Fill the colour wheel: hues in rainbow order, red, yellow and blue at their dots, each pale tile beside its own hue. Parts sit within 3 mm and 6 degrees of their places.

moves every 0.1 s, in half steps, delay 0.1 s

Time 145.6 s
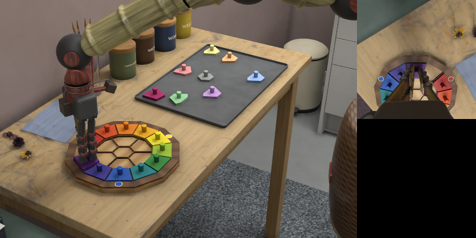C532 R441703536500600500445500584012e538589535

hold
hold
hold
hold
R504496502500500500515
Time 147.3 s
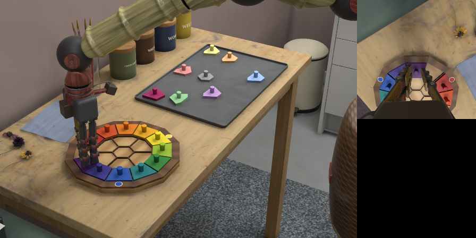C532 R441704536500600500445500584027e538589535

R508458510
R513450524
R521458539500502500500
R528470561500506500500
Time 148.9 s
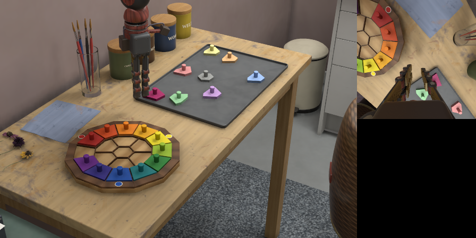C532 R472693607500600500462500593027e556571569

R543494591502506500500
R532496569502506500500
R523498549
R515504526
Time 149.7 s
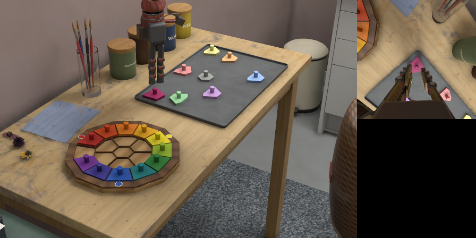C532 R481696627500600500467500595027e560573581

R502516498
R502510496
hold
hold
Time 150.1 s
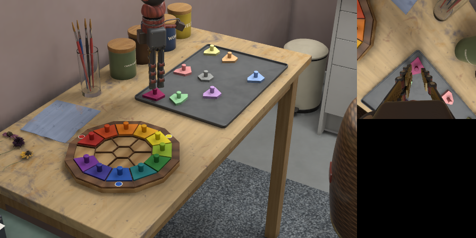C532 R481700627500600500467500595027e559575582

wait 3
R500496496
R500496494
hold
hold
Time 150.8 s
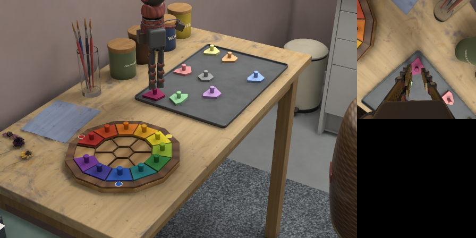C532 R481700627500600500467500595027e559575581

hold
R502506498
R502516500
R502526500
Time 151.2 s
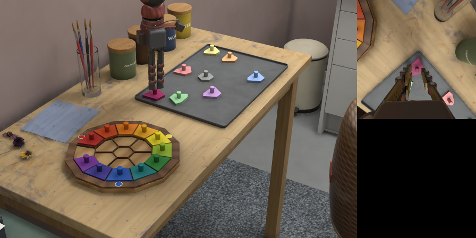C532 R481701627500600500467500595027e559575581

R500524500
R502518498
R502510498
hold
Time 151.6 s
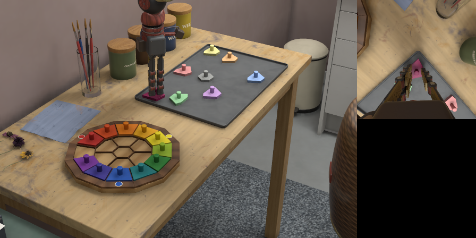C532 R481706627500600500467500595027e558578582

hold
R502496496502500500473
hold
Re486508504
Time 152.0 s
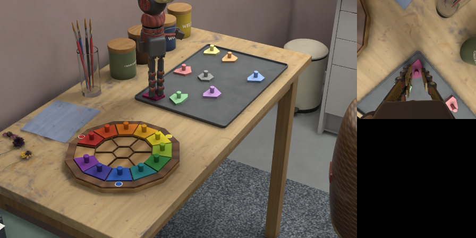C532 R481706627500600500467500595027e558579582

hold
hold
hold
hold
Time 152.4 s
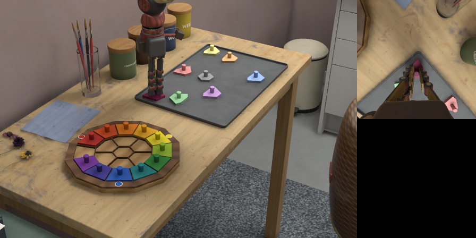C532 R481706627500600500467500595013e557578582

hold
R502496498
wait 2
R502488498
R502478498
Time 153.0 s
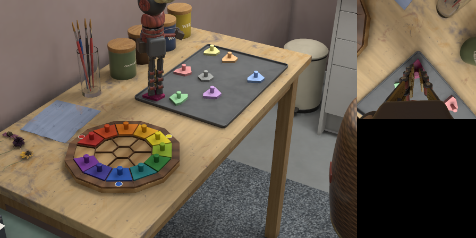C532 R481706627500600500467500595013e557578582

R500458494500498500500
R498442488
R489430474500494500500
R481430459500488500500
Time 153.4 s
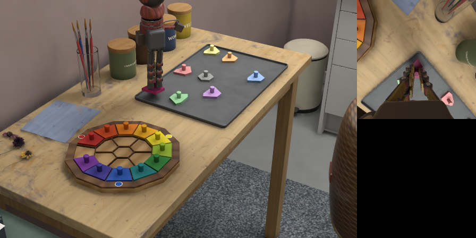C532 R480698626500600500466500594013e559574581

R468446437500482500500
R458464419500478500500
R447482397500472498500
R439492382500466500500
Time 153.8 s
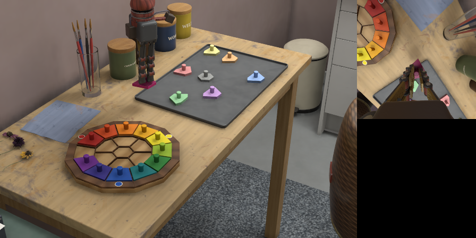C532 R473689613500600501454499589013e558569574

R434496372500464500500
R432496370498464502500
R432494370498464500500
R434498372498462500500
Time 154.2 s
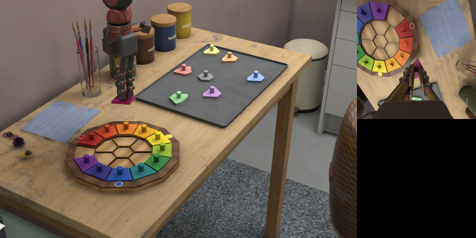C532 R459689588500600501434500575013e552571562

R434498374500464502500
R436498378498466502500
R443494392498468502500
R453496409498472500500
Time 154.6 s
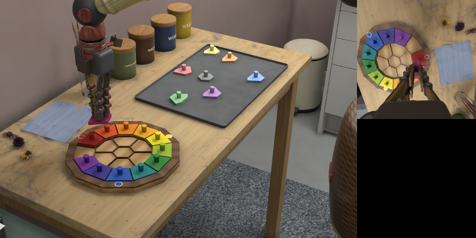C532 R446689563501600501417500556013e544578549

R464496431500480502500
R477498449500486502500
R487502470498490502500
R496508488
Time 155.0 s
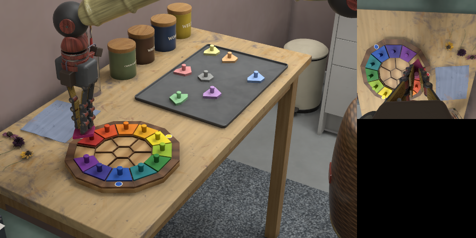C532 R438689549500600501410500545013e539585542

R500516498
R502520502
R504520502
R502516502
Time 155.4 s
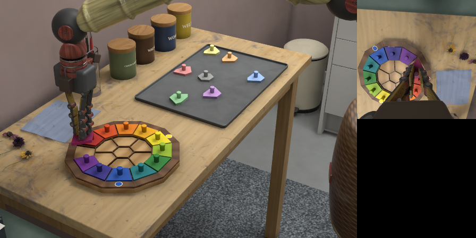C532 R438693548500600500410500543013e538588541

R504508500
hold
hold
R504496502
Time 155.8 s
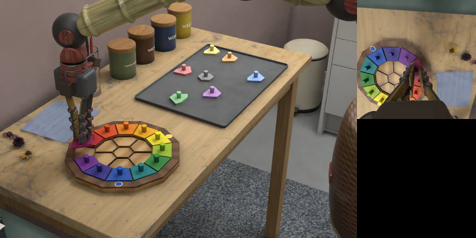C532 R438695548500600500410500544013e537589541

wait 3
R504496502
R506496504
R506496506
hold
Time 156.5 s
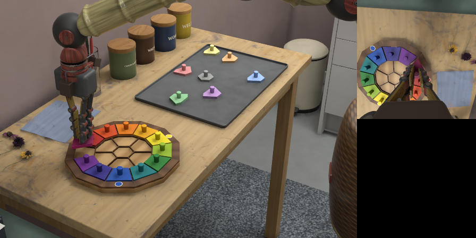C532 R438695548500600500410500544013e537589541

hold
hold
R504506500
R504518502
R504528502
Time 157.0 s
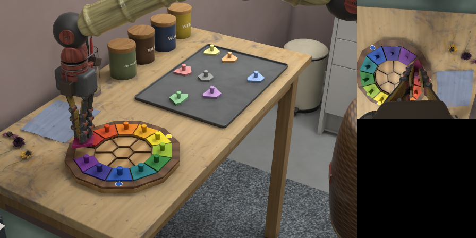C532 R438695548500600500410500544013e538589541

R502528502500502500500
R502524502
R502518502
R504510502
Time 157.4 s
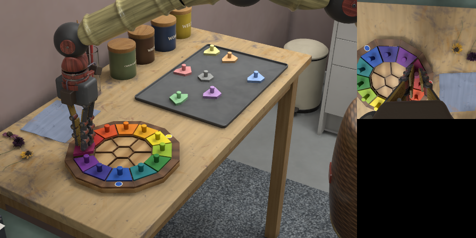C532 R438702549501600500410501544013e536593541

R504506502
hold
R504502502
hold
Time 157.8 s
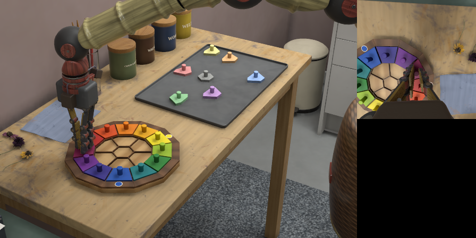C532 R438704548500600500410500544013e536594541

hold
R504496502500500500514
hold
hold
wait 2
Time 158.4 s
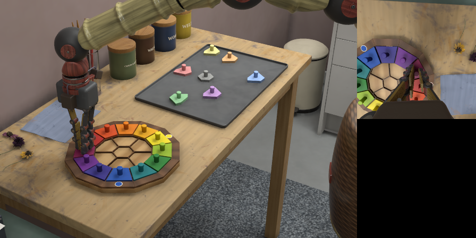C532 R438704549501600500410500544013e536594541

hold
hold
hold
hold
hold
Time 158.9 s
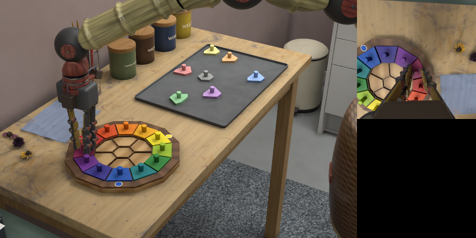C532 R438704549501600500410500544027e536594541

R502490502
R504484502
R504470504
R510458510
R517452524500504502500
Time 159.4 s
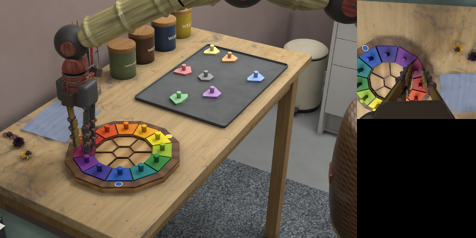C532 R438702549501600500410500544027e536593541

R525454541500506502500
R538468563500510500500
R546482581500512498500
R559496602500516498500
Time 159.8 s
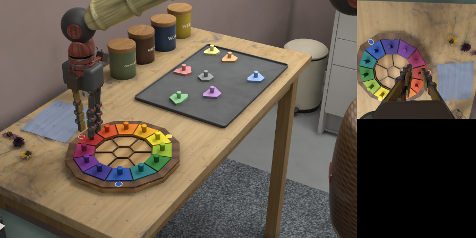C532 R442694556499600500412499548027e540584545

R565496616500518500500
R574494628500520500500
R576494630500520500500
R576496632500520500500
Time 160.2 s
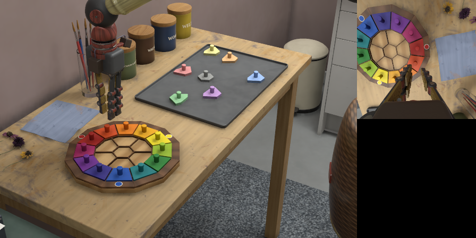C532 R454693578500600500419500558027e547576556

R574498630502520500500
R576498632502520498500
R574496630502520498500
R574496630500520500500
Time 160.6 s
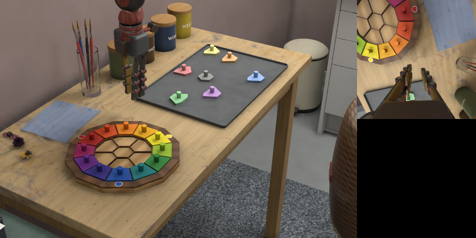C532 R469693604500600500427500569027e555572569

R574496630500520500500
R576496630502520500500
R574496628502520498500
R572496626502520498500
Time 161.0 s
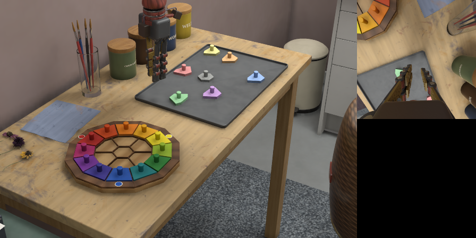C532 R483693631499600499438500578027e562571583

R569496620502520500500
R563496606502516500500
R555494590502514500500
R542496569502512500500
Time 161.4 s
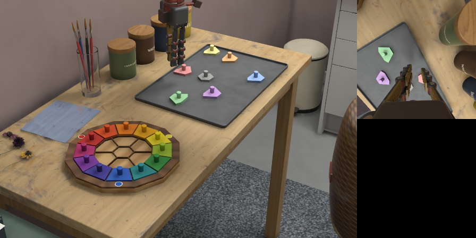C532 R497693655500600499449500586027e569574595

R529496549502508500500
R519502525502504498500
R508506514
R504516502
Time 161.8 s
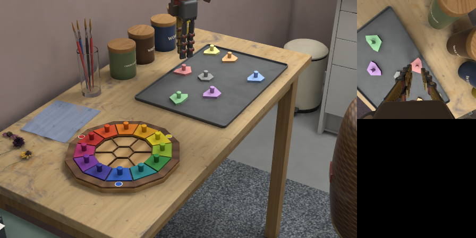C532 R503694667500600500454500589027e571576601

R502520500
R502520498
R502516498
R502508496
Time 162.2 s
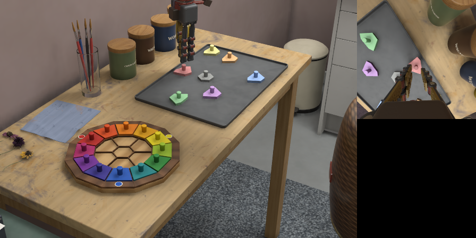C532 R504698668501600500454500589027e571579602

hold
hold
hold
hold
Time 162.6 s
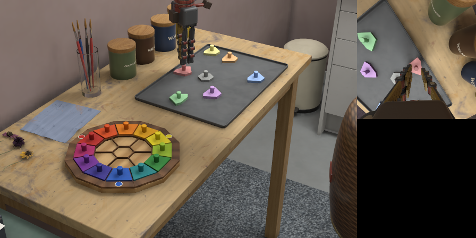C532 R504699667500600500454500589027e570580602

hold
hold
R502496494
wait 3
R500506498
R500518496
